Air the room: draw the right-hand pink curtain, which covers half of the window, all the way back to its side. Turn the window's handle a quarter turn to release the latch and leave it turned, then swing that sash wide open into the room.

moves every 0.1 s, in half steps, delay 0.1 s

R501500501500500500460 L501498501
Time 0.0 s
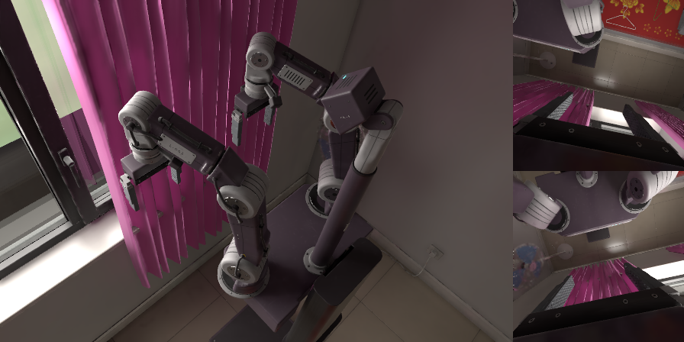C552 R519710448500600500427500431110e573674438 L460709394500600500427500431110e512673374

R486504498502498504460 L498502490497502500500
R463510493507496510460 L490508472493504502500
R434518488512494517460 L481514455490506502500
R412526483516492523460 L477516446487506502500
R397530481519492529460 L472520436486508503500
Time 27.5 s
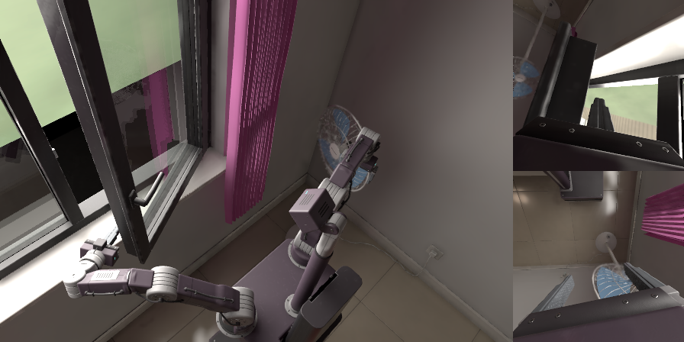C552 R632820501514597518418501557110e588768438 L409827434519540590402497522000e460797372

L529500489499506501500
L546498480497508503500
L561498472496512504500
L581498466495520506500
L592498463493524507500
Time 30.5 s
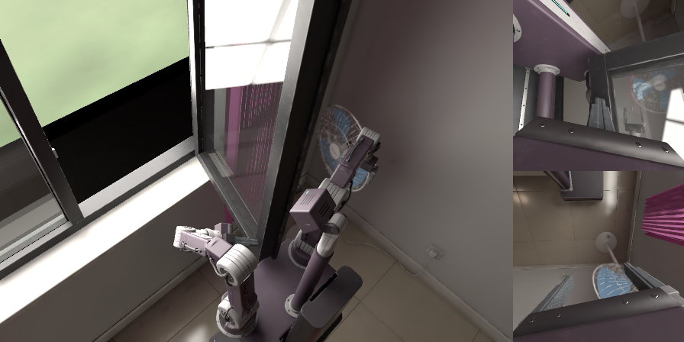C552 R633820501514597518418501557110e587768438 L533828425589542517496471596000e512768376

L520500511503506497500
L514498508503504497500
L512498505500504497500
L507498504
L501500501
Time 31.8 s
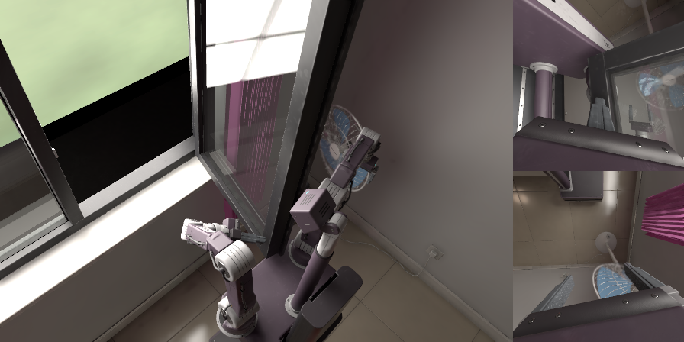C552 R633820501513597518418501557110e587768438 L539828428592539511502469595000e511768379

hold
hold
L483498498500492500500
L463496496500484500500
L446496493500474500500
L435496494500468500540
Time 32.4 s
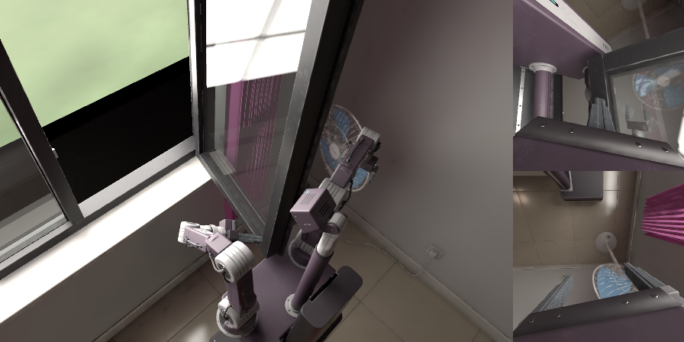C552 R633820501513597518418501557110e587768438 L535827427591539516496469595000e511768378

L429496494500464500540
L426494494500464500540
L426494494500464500540
L429496494500466500540
L438498494500470500540
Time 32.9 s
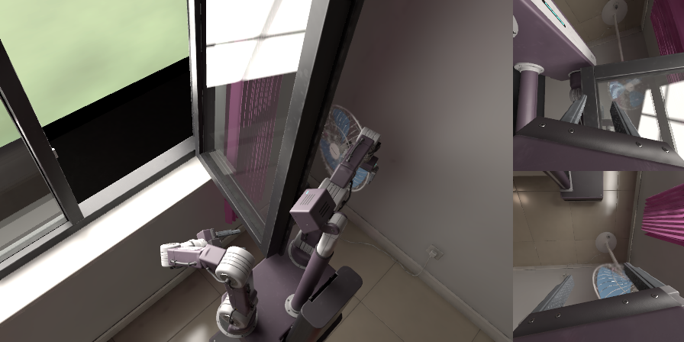C552 R633820501513597518418501557110e588768438 L517826426581538544466469589067e511768374

L447498495499476501530
L459498497499482501500
L472498498500488500500
L484498499500492500500
hold
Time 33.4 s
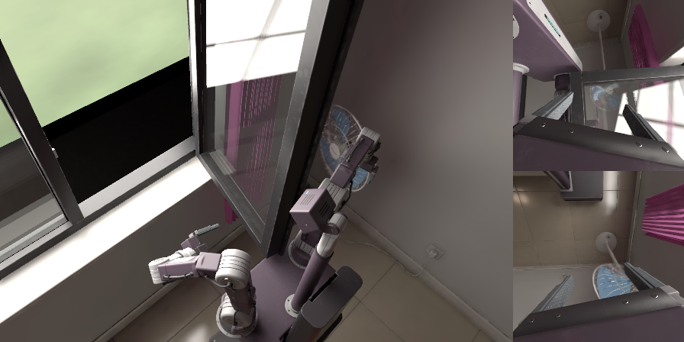C552 R633820500513597518418501557110e587768438 L504825424570538561448469580110e510768373

hold
hold
hold
hold
hold
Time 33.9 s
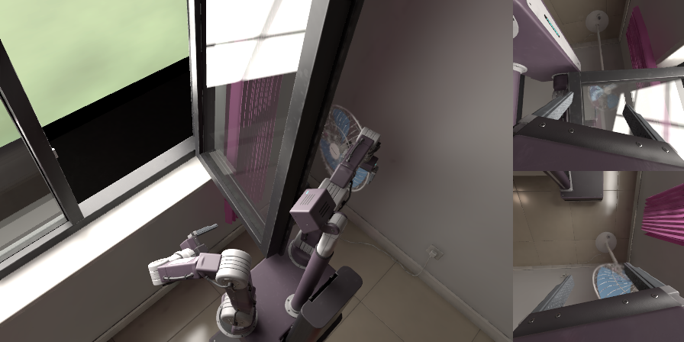C552 R633820501514597518418501557110e587768438 L503825424569539561447469579110e511768372

hold
hold
hold
hold
hold
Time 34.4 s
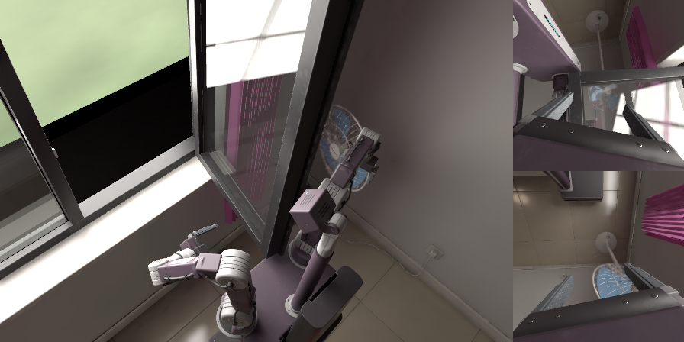C552 R633820500514597518418501557110e587768438 L503825424569539561447469579110e511768372

done
